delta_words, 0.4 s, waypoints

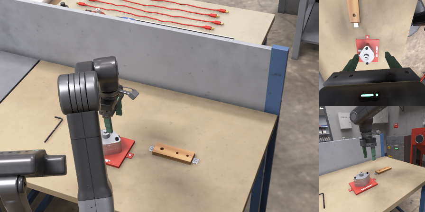R -213 1249 1316, 0 100 0, -30 0 -95, 80. Base. Camera 1443, -3 67 74, 100 5 0

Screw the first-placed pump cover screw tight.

done
